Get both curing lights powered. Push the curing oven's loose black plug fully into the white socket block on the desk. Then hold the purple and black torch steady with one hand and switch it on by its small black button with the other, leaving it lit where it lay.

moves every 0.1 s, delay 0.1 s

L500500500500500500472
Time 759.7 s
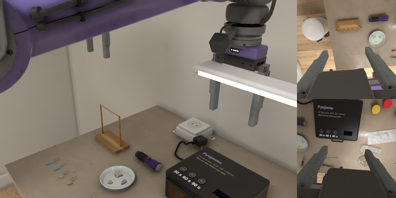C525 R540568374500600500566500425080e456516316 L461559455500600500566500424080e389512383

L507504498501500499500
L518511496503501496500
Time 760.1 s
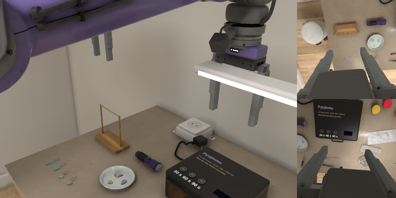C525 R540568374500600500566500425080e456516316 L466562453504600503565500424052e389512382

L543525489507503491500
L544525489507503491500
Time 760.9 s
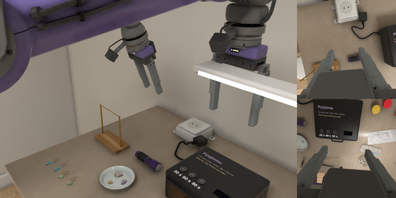C525 R540568374500600500566500425080e456516316 L505584444531593521557499418052e395513379

L542527492506503491500
L541530493506502491500
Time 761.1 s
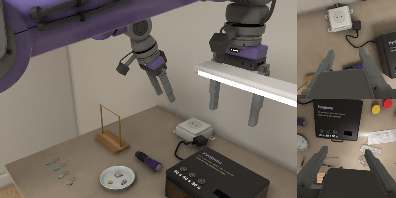C525 R540568374500600500566500425080e456516316 L514590442537590524555499417052e399515380

L537533497506502492500
L533536502505503493500
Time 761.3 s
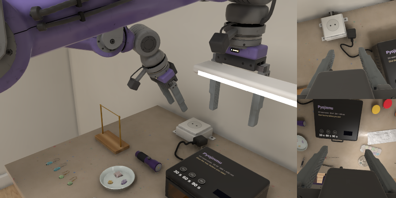C525 R540568374500600500566500425080e456516316 L523597440543586528554500416052e403518380

L526534505504502494500
L518529506503501495500
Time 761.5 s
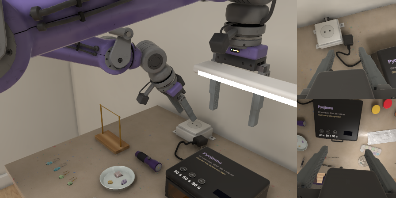C525 R540568374500600500566500425080e456516316 L530605441548582530552500415052e408521382

L509518504502501497500
L503507502
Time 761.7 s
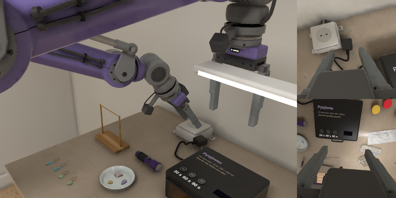C525 R540568374500600500566500425080e456516316 L534610442551580531552500414052e412525383

hold
hold
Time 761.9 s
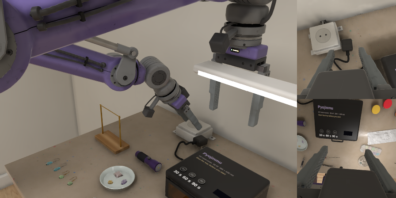C525 R540568374500600500566500425080e456516316 L534611442551580531552500414052e413525384

L500501500
L502509501
L504518503500499499500
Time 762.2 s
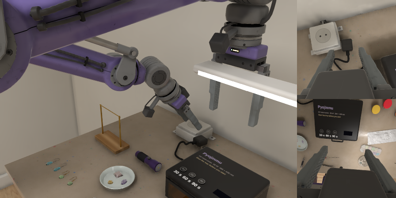C525 R540568374500600500566500425080e456516316 L534611443551580531552500414052e413526384

L506526504
L508531505500499499500
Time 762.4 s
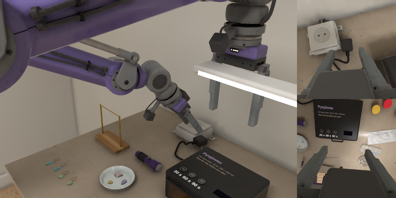C525 R540568374500600500566500425080e456516316 L535615443552579532552500415052e415527384

L509529505
L509523505
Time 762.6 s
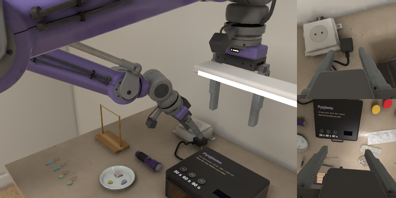C525 R540568374500600500566500425080e456516316 L537622444552579532553500415052e418531386

L507515505
L505509503
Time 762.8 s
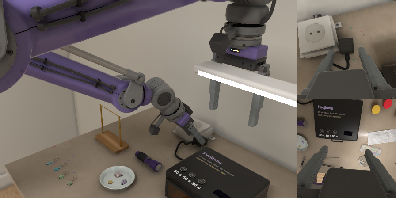C525 R540568374500600500566500425080e456516316 L539628446552579532553500415052e422536388

L503504501
hold
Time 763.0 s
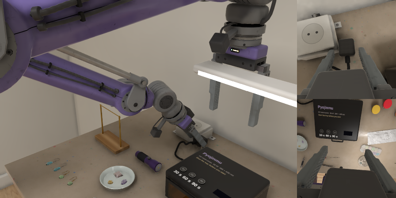C525 R540568374500600500566500425080e456516316 L540630446552579532553500415052e422537388

hold
L500500500500500500460
L500500500500500500460
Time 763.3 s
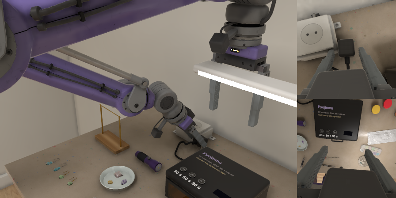C525 R540568374500600500566500425080e456516316 L540630446552579532553500415052e422537388

L500500500500500500460
L500500500500500500460
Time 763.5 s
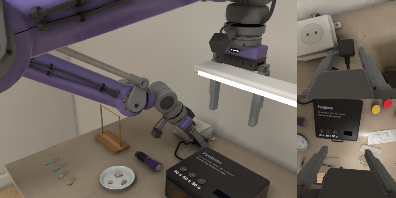C525 R540568374500600500566500425080e456516316 L540630446552579532553500415045e422537388

L500500500500500500490
L500500500500500500490
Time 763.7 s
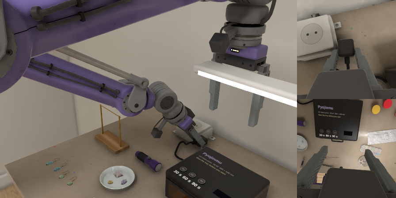C525 R540568374500600500566500425080e456516316 L540630446552579532553500415035e422537388

L500500500500500500490
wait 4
L500490500500499499500
L500479501
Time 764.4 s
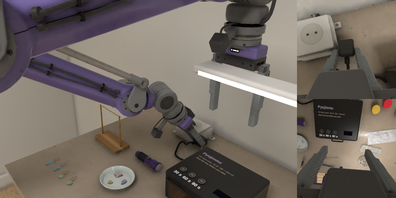C525 R540568374500600500566500425080e456516316 L540629446552579532553500415035e422537388

L500470501501498500500
L499466505501497500500
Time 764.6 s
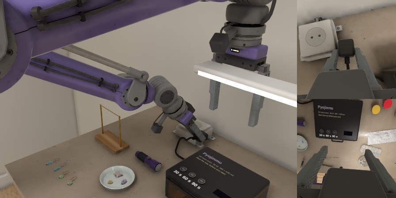C525 R540568374500600500566500425080e456516316 L540624447552579533554499416035e421535387

L498472517501495499500
L497482530501494499500
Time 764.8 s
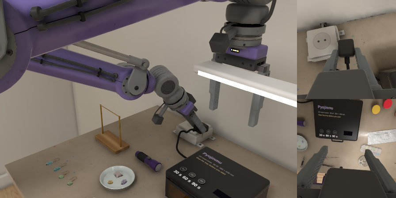C525 R540568374500600500566500425080e456516316 L540616448551579535556500417035e419533386

L497491538501493499500
L497498539501493499500
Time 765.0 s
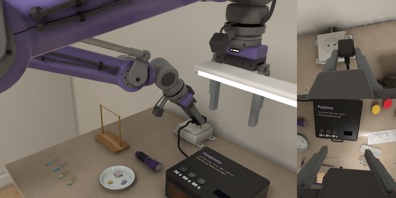C525 R540568374500600500566500425080e456516316 L539613455550578538560500420035e419533388

L497504529501495499500
L498507517
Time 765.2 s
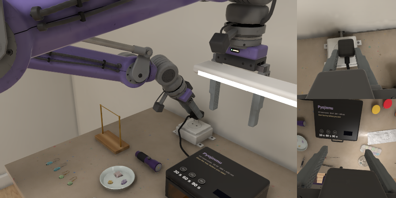C525 R540568374500600500566500425080e456516316 L539614464548578541565500424035e420536390

L499505507501499499500
hold
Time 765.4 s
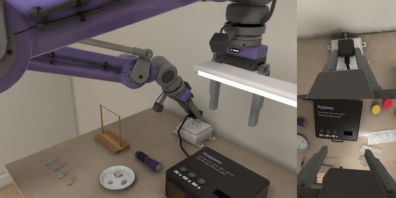C525 R540568374500600500566500425080e456516316 L538615466548577541565500424035e421538392

hold
hold
L500504500
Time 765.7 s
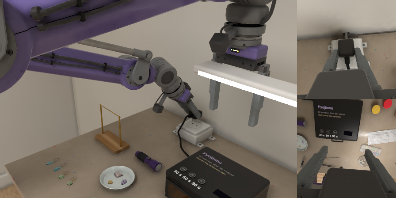C525 R540568374500600500566500425080e456516316 L538615466549577542566499425035e421538392

L500508500501499500500
L500509500
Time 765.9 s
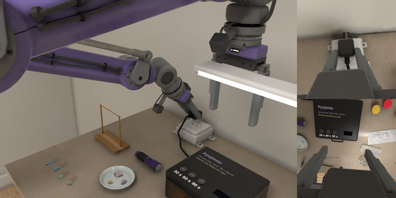C525 R540568374500600500566500425080e456516316 L538616466548577542566500425035e421538392

L500508500
L500508501
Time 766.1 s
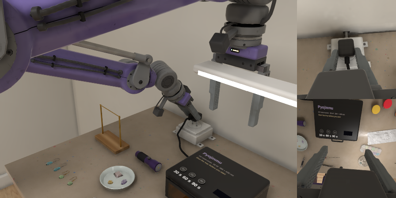C525 R540568374500600500566500425080e456516316 L538618466548576543567500425035e421539392

L501509501499500501500
L501511501
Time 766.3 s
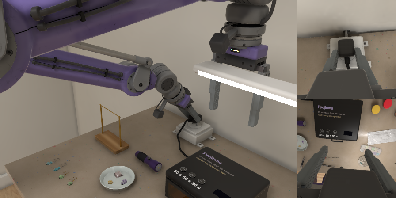C525 R540568374500600500566500425080e456516316 L538620467548576543567500425035e422539392

L502514502498500502500
L502515503497500503500
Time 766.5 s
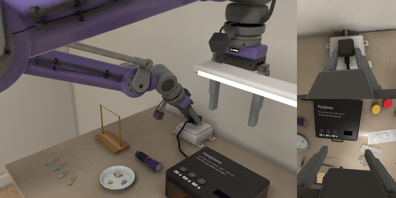C525 R540568374500600500566500425080e456516316 L538621466548576543567500425035e422540393

L503516503497499503500
L504518504497499504500
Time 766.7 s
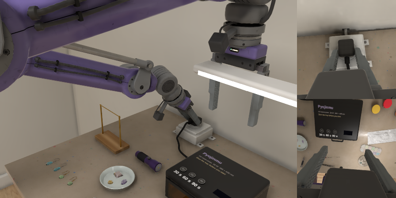C525 R540568374500600500566500425080e456515316 L538622467548577542566500425035e423541393

L504520504
L504520504
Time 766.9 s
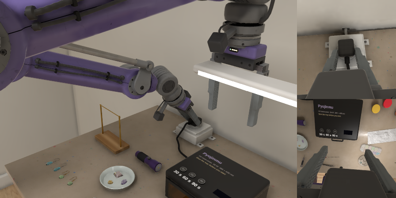C525 R540567374500600500566500425080e456515316 L538622467547578542566500425035e423542393

hold
hold
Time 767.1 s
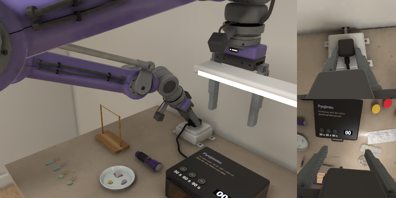C525 R540568374500600500566500425080e456516316 L538624467546579541566500425035e424543394

hold
L503511503499499501500
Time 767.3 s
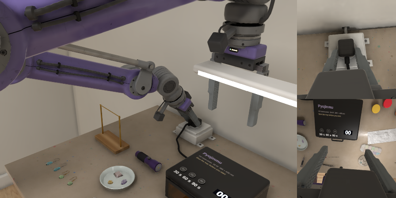C525 R540567374500600500566500425080e456516316 L538624467546579541566500425035e424543394

L502507502501499499500
L500502501502499498500
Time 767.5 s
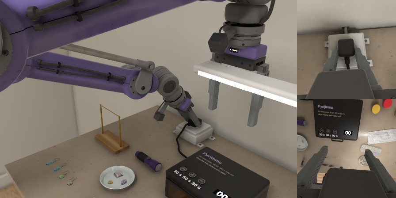C525 R540568374500600500566500425080e456516316 L538624467546579541566500425035e424543394

L499499500502499498500
L499498500
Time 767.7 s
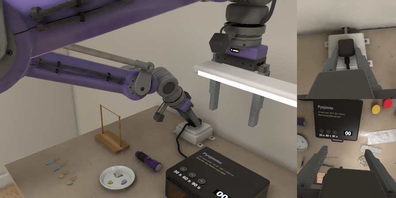C525 R540568374500600500566500425080e456516316 L538624467547578542567500425035e423542393

hold
hold
L499499500501500499511
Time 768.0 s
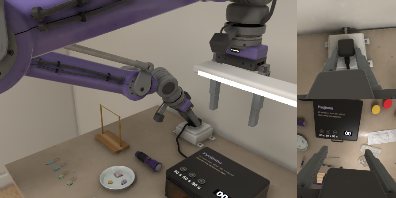C525 R541568374500600500566500425080e456516316 L538624467547577542567500425035e423541393

hold
hold
hold
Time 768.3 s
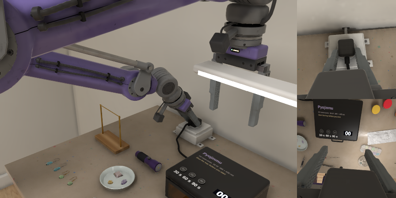C525 R541568374500600500566500425080e456516316 L538623467547577542566500425039e423541393

hold
hold
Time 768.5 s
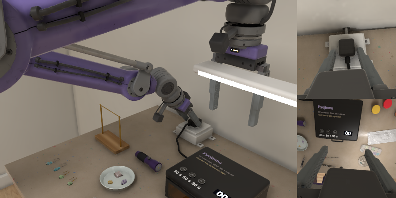C525 R540568374500600500566500425080e456516316 L538623467548577543567500425046e423541393

R496499505501497500466 L499495498
R489498515502493500500 L495486494
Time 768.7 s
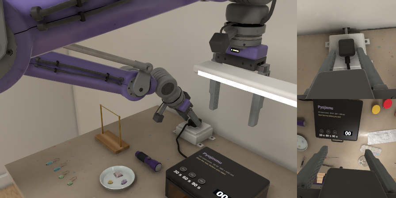C525 R540568374500600500566500425080e456516316 L538623467548577543567500425046e423541393

R482496525503489500500 L488478489500501500500
R476495533504485500500 L481473483500503500500
